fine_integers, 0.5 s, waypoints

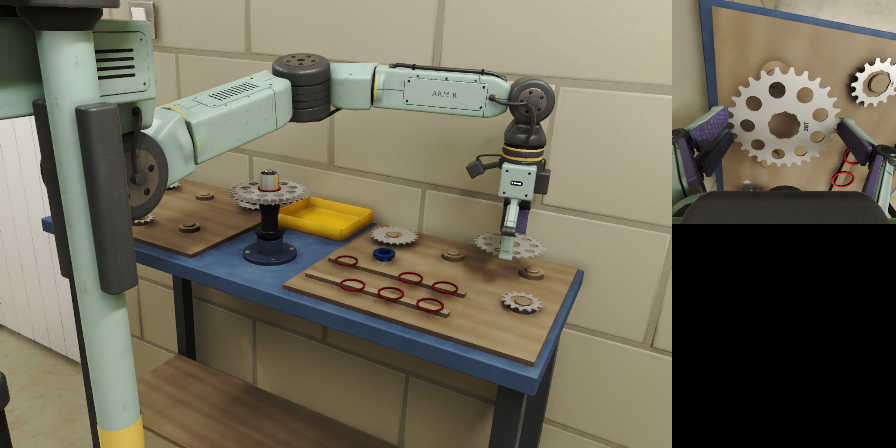R 720 -383 63, 1 0 -100, -99 -16 -1, 115. Base. Camera -208 -580 424, 81 47 -35, 51 -86 3
72020,-38275,6315,-23856,20361,-176,11506,0,0,0

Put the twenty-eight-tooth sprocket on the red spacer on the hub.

65065,-20327,12709,-23229,21185,26,10698,0,1,-1
